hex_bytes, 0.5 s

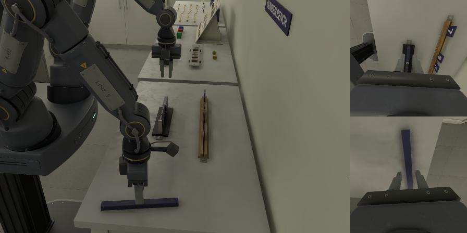R -84 581 592, 0 100 0, 9 0 -100, 38. L -27 467 1138, -1 100 0, 100 1 -9, 20. Base. Camera 628, 1 50 86, 100 -2 0

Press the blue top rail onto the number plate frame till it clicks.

8027FC803800800800A78D9F7F66DA800800800D1D800800800
